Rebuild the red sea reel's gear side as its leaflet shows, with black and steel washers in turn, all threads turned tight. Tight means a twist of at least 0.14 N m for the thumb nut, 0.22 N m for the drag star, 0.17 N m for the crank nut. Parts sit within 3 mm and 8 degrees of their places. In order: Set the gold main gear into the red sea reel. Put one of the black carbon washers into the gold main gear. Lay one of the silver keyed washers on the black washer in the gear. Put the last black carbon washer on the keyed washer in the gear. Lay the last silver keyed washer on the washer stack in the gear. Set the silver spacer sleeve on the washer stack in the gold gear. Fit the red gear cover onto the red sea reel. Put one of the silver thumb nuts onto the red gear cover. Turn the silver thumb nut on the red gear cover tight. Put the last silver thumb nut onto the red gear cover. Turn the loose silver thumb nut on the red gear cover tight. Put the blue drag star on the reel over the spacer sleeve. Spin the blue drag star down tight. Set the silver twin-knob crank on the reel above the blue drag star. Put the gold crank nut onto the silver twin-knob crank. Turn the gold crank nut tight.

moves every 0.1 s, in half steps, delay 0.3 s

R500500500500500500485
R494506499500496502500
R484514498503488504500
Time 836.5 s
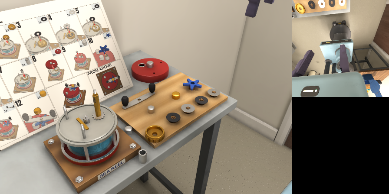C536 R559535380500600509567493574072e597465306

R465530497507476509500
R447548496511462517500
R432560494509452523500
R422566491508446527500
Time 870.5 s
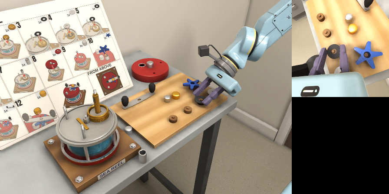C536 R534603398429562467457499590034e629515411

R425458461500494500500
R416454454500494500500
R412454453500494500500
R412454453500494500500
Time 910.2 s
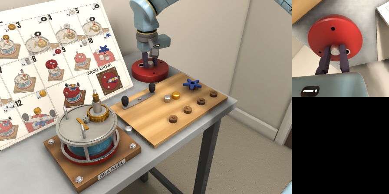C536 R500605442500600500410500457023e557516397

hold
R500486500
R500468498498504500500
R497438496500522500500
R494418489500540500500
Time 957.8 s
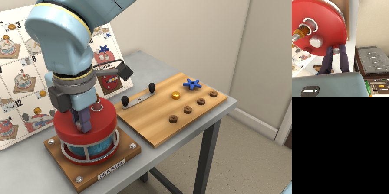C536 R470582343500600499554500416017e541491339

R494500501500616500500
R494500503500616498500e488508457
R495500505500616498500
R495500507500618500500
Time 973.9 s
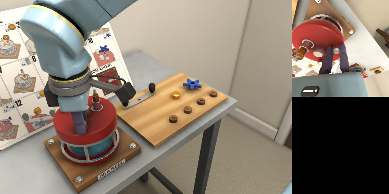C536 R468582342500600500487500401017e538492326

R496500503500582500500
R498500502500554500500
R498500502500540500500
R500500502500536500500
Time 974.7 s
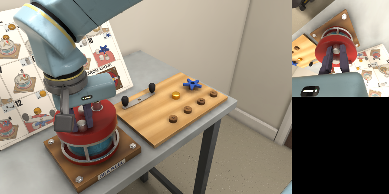C536 R466582344500600500406500467017e535496316

R501500508500608500500
R503500508500610500500
R505500507500612500500
R507500507500610500500e488526459
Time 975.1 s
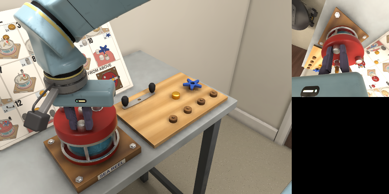C536 R466582345501600501403500523017e533499311

R507500505500610500500
R509500505500612500500
R509500503500612502500
R508500501502606502500
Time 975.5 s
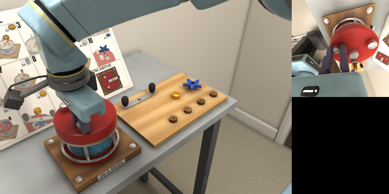C536 R467582347501600500452500588017e531504303

R498500500500472500500
hold
hold
hold
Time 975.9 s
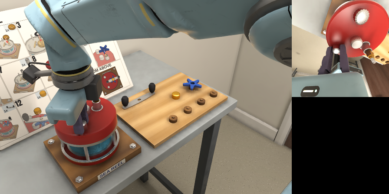C536 R469582347501600501522499597018e529508298

R500500500
R500500500500502500500
R502500500500514500500
R502500500500528500500
R502500500500536500500
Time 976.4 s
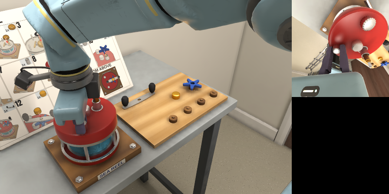C536 R468582347501600500492500600017e530506300

R500500500500494500500
hold
hold
hold
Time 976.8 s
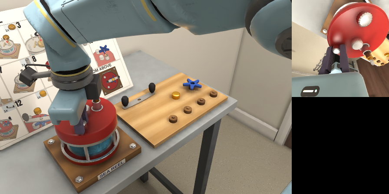C536 R468582347501600500508500600018e530507299

hold
R500500500500500500510
R500500500500500500509
hold
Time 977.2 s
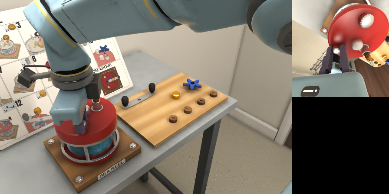C536 R468582347501600500499500600017e530506299

R500500500
R500498502
R500492502
R501484504500498500500
R511476508500490500500
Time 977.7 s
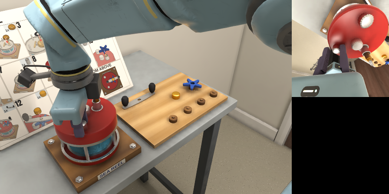C536 R468582347501600500499500600026e530506299

R525474517500478500532
R551488531500458500500
R574506546500438500500
R587512554500428500500
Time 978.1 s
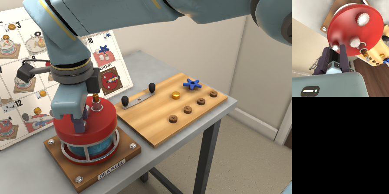C536 R470578349501600500494500600026e533502301

R592514559500422500500
R590514561500420500500
R587514566500420498500
R583514570502420498500
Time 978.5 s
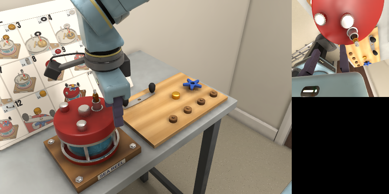C536 R486579358500600500449500586058e542490311

R580516575502420500500
R574516576500422500500
R571514582500420498500
R566514589500420498500
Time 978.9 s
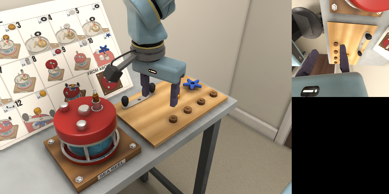C536 R505583373500600500409500542058e550482327

R560516592500420500500
R554518591500424500500
R552520587500428500500
R540530567500444500500e507516560
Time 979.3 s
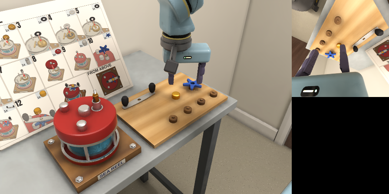C536 R520586391501600499401500483058e557480345

R527540545502462500500
R513540522502480500500
R507534509500492500500
R502520502
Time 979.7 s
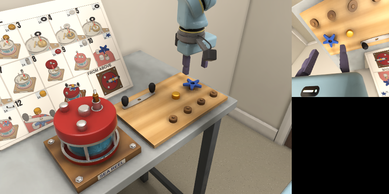C536 R530592407500600499420500440058e558484359

hold
hold
hold
R498508500
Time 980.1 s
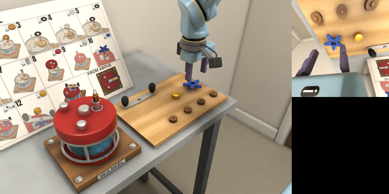C536 R531598409501600499425500434058e557486362

R500520500
R500530500
R500532500
R500524502
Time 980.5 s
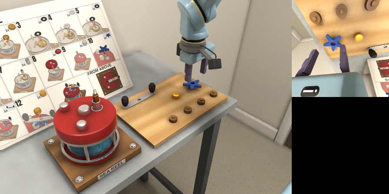C536 R531600409500600499424500435058e556487363

R502514502
hold
hold
R500500500500500500460
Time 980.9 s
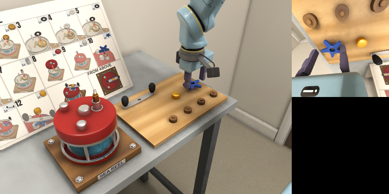C536 R531605410500600499424500435058e554490365

R500500500500500500460
R500500502500500500460
R500498502500500500460
R500500500500500500490
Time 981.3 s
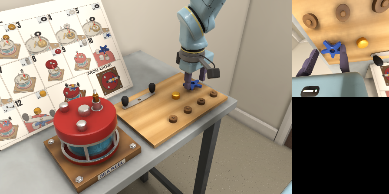C536 R531605410500600499424500435048e554490365

R500500500500500500490
R500500500500500500490
hold
hold
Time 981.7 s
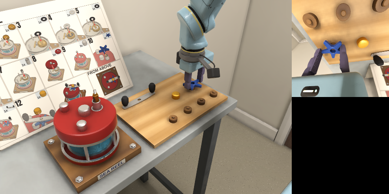C536 R531605410500600499424500435046e555490365

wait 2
R500486500
R498470498500496500500
R488454490500480500500
R477446479500458500500
R460450465500430500500
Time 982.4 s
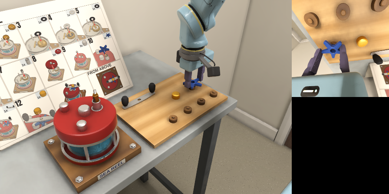C536 R531602410500600499425500434046e556488364

R447460457500408500500
R440466452500400500500
R440468450500396500500
R442468450500396500500
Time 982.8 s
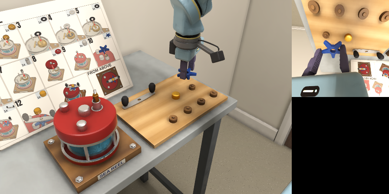C536 R523591403501600500465500406046e560483359

R442468452500398500500
R440468452500396500500e499498492
R440468452498398500500e495502495
R440468450498396500500e494504499
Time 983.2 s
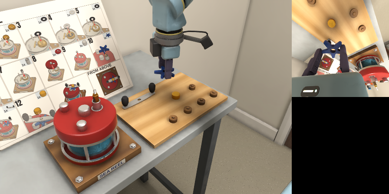C536 R510584393501600500541500409046e562481357

R440470452498396502500e492506501
R440468452500398502500e488508504
R440468452500398500500e484510504
R440468452500398500500
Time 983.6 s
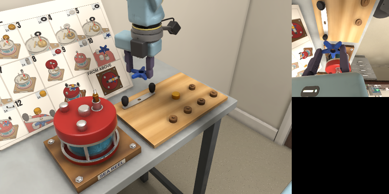C536 R497577382500600500593499464046e560482357

R440470450500398500500
R445474454500402500500
R447480457498410500500
R463498471498438500500
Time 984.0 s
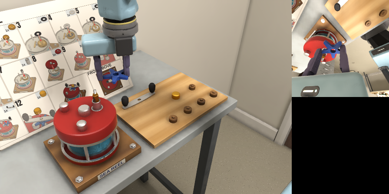C536 R484570372501600500592499539046e556485357

R479510483500462500500
R491510493500482500500
hold
hold
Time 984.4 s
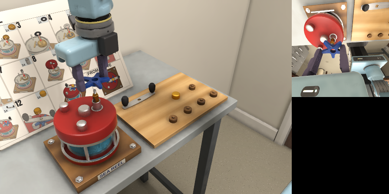C536 R476569365501600500562500579046e551489359

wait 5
R500500498
R500504498
R500508498
R500510500500498500500
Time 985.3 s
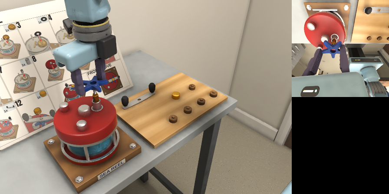C536 R475570364501600500560500580046e551489359

R500512500
R500512500
R500512500
R500510500
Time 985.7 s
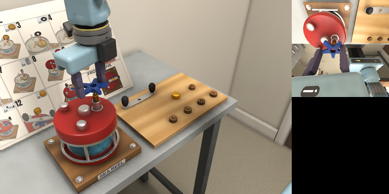C536 R475572364501600500559500581046e550490359

R500512500
R500512500
R500512500
R500512500
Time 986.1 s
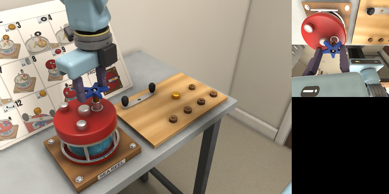C536 R475574364501600500559500581046e550490360

R500512500
R500510500
R500506500
R500500500
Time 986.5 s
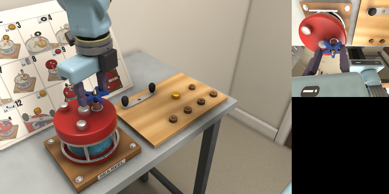C536 R475577364501600500559500581046e549491360

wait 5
R502500498500524500500
R505500495500550500500
R507500491500574500500
R508500489500594500500
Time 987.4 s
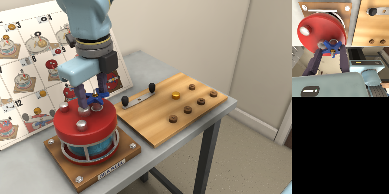C536 R476577364501600500565500576046e549491360

R506500485500604500500
R504500485500606500500
R500500484500610500500
R498500484500610500500
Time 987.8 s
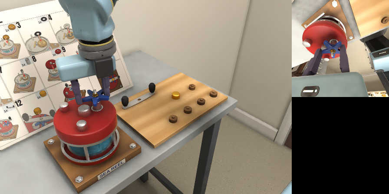C536 R477577362501600500598500521046e549489354

R494500485500608500500
R492500487500608500500
R488500490500608500500
R487500492500610500500
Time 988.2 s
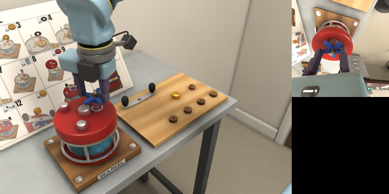C536 R477577358500600500582500443046e547487346

R485500494500610500500e480508459
R483500496500610500500
R484500500500608500500
R484500504500608500500
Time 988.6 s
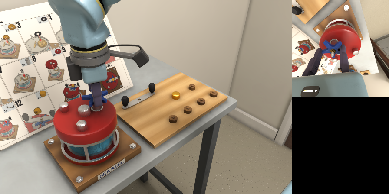C536 R474577356500600500514500401046e544488338

R487500508500610500500
R487500510500610500500
R490500512500610500500
R492500513500610500500
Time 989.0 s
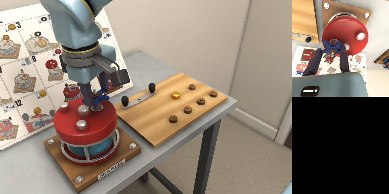C536 R470577357500600500437500422046e540491331

R496500515500606500500
R498500514500608500500e481518470
R502500516500610500500e483518468
R504500516500610500500
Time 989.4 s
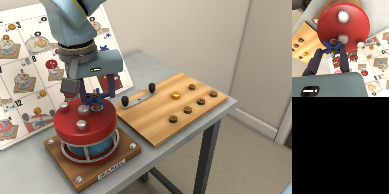C536 R469578360501600500400501493046e536495326

R508500513500606500500
R510500511500608500500
R513500508500608500500
R515500506500610500500
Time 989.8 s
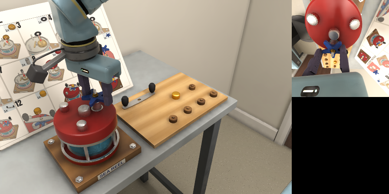C536 R470578364501600500427501568046e532498320

R515500504500610500500
R516500500500608500500e485526456
R516500496500608500500e485530454
R515500494500610500500
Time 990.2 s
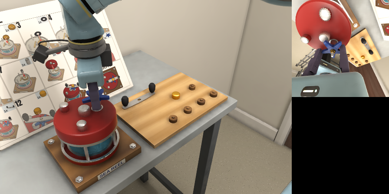C536 R473578366501600500500500600046e530502313

R513500490500610500500
R510500488500606500500
R506500489500588500500e481552456
R505500491500566500500e478560459
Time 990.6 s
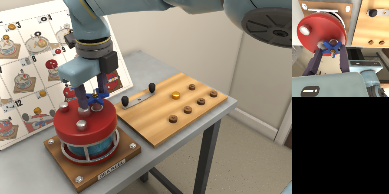C536 R477578364501600500579500561046e527509303

R501500496502536500500e484542474
R500500498502514500500
R500500500
hold
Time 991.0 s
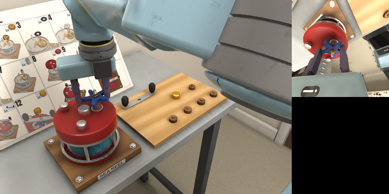C536 R477577363501600500597499525046e523519295

R500500500500498500526
R502500502
R502500502e497512494
R505500495502500500500e496518484
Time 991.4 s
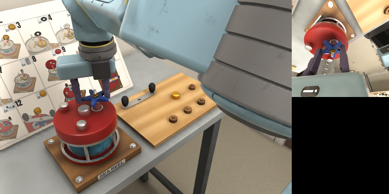C536 R478577362501600500597499523049e523519295

R508502487e499516478
R504500475e500520472
R495500466e500528470
R483502466e498526476
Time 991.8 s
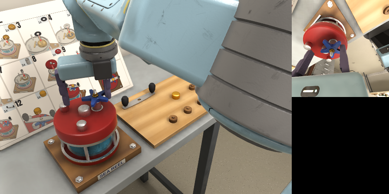C536 R479577361500600500597499523072e523522292

R472502472e492528489
R463500483e484534502
R461500494e484528513
R460502506e482518527
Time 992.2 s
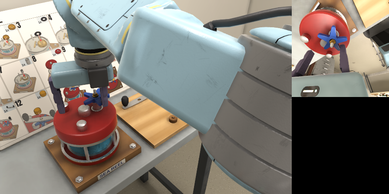C536 R475577355501600501597499523072e522528287

R464502518e481522533
R472502528e477528538
R479500536e480522539
R492500540
